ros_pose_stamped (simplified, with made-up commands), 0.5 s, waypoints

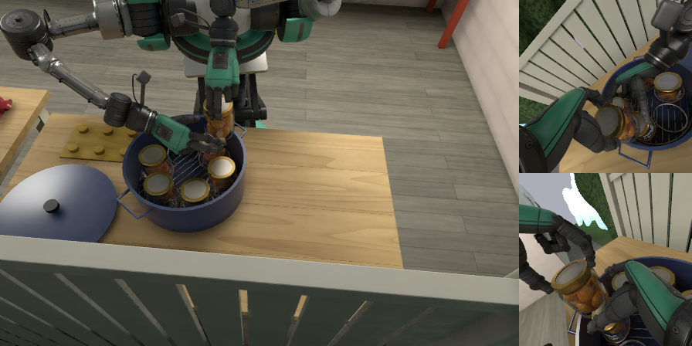R 436 -73 170, -41 74 -54, 87 49 0, 96, tips 15 -12 123, 23 105 124, 6 105 126, -9 40 66, -21 39 60. L 413 -41 241, -1 0 -100, -98 17 1, 66, tips 15 -6 124, 23 -86 126, 6 -87 125, -10 -43 56, -22 -41 51. Base. Camera 1079 -38 854, -58 10 -81, 13 99 2
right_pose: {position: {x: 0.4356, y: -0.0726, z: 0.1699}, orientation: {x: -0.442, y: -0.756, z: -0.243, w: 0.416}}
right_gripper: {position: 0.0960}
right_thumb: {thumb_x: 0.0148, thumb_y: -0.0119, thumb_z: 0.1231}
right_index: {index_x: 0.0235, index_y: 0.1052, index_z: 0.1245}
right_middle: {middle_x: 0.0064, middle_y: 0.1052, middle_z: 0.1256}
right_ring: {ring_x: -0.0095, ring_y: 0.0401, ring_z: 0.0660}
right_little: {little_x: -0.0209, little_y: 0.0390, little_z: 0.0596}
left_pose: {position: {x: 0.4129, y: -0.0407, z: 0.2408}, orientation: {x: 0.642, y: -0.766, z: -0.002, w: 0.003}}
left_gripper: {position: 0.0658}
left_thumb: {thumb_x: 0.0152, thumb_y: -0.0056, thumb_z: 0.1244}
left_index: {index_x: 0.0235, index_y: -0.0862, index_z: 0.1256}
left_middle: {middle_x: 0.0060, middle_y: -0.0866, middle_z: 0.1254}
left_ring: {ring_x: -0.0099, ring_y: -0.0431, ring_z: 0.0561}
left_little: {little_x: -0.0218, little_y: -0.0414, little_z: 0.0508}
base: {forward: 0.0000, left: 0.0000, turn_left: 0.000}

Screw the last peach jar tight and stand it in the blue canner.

right_pose: {position: {x: 0.4199, y: -0.0461, z: 0.1616}, orientation: {x: -0.439, y: -0.756, z: -0.247, w: 0.418}}
right_thumb: {thumb_x: 0.0148, thumb_y: -0.0116, thumb_z: 0.1232}
right_index: {index_x: 0.0234, index_y: 0.1052, index_z: 0.1246}
right_middle: {middle_x: 0.0063, middle_y: 0.1051, middle_z: 0.1256}
right_ring: {ring_x: -0.0095, ring_y: 0.0403, ring_z: 0.0660}
right_little: {little_x: -0.0207, little_y: 0.0388, little_z: 0.0596}
left_pose: {position: {x: 0.4115, y: -0.0408, z: 0.2441}, orientation: {x: 0.645, y: -0.764, z: -0.002, w: 0.005}}
left_gripper: {position: 0.0506}
left_thumb: {thumb_x: 0.0170, thumb_y: -0.0459, thumb_z: 0.1165}
left_index: {index_x: 0.0218, index_y: -0.0671, index_z: 0.1235}
left_middle: {middle_x: 0.0063, middle_y: -0.0656, middle_z: 0.1203}
left_ring: {ring_x: -0.0100, ring_y: -0.0432, ring_z: 0.0560}
left_little: {little_x: -0.0214, little_y: -0.0414, little_z: 0.0507}
base: {forward: 0.0001, left: 0.0001, turn_left: 0.000}
